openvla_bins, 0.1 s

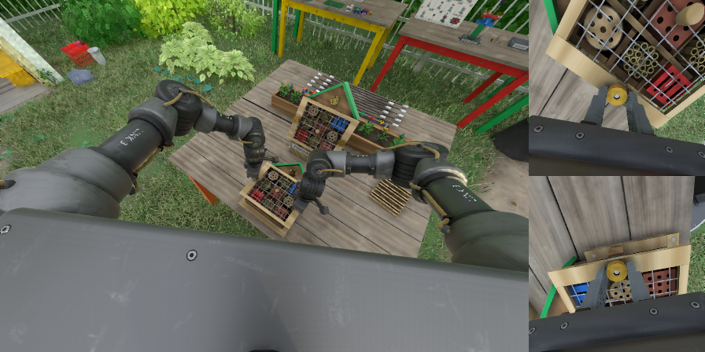R 155 129 761, 0 48 88, -58 71 -39, 29. L -39 0 830, -1 48 88, -20 86 -47, 29. Base. Camera 847, 0 -48 -88

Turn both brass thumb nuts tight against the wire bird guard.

128 128 129 128 130 132 39 128 128 128 126 130 132 39 128 128 128
